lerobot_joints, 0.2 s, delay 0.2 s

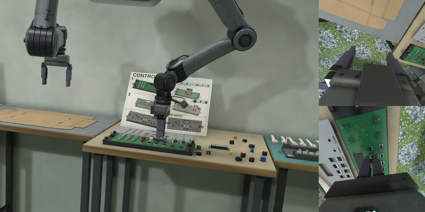R joints 34 43 -107 109 -39 -53 53, 146 -173 60, 0 0 -100, -99 12 0, 11. L joints -30 -5 10 130 5 -100 -16, 253 300 215, 0 0 -100, 0 -100 0, 94. Torso joints 656. Base. Camera -1247 -235 401, 99 5 -16, 7 -99 8
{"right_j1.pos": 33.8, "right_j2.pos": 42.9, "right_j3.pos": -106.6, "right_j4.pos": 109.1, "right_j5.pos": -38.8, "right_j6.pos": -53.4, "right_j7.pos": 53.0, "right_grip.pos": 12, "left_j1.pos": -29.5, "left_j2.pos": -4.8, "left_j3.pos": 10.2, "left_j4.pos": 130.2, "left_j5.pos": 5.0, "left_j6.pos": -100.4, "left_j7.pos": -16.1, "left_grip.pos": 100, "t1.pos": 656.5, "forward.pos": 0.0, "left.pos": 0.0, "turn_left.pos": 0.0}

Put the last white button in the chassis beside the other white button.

{"right_j1.pos": 33.4, "right_j2.pos": 42.7, "right_j3.pos": -107.8, "right_j4.pos": 106.8, "right_j5.pos": -35.2, "right_j6.pos": -52.2, "right_j7.pos": 50.2, "right_grip.pos": 0, "left_j1.pos": -29.5, "left_j2.pos": -4.8, "left_j3.pos": 10.2, "left_j4.pos": 130.2, "left_j5.pos": 5.0, "left_j6.pos": -100.4, "left_j7.pos": -16.1, "left_grip.pos": 100, "t1.pos": 656.5, "forward.pos": 0.0, "left.pos": 0.0, "turn_left.pos": 0.0}
